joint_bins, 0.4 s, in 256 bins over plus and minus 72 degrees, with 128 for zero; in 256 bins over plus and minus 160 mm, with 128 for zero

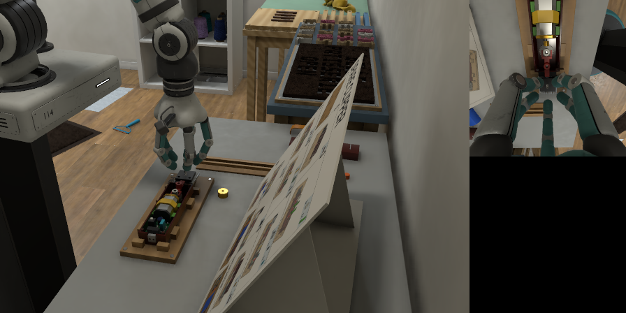R joints -8 13 139 -1 28 -124, 401 50 883, 0 -1 -100, -68 74 0, 33, tips 0 -24 147, 24 -8 147, 14 20 147, -14 20 147, -24 -8 147. Torso joints 670. Base. Camera 788 -694 1364, -30 82 -50, 94 34 0

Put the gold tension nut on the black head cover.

129 140 114 130 130 142 39 128 130 128 126 128 128 128 126 128 129 127 128 130 128 127 128 128 128 128
